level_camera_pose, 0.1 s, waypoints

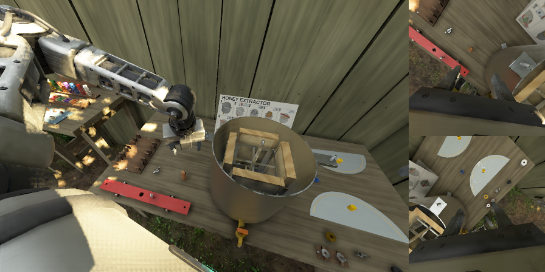R 471 270 126, 19 97 16, 64 0 -77, 62. L -61 370 295, -4 99 17, 98 0 20, 72. Base. Head 26 46. Camera 669, 0 72 69, 100 0 0
R618568282519597516564500423062 L485593324496599517598500520072 B500500500 E500500

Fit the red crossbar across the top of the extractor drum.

R618568282519597517564500423062 L478599322494599515595501533072
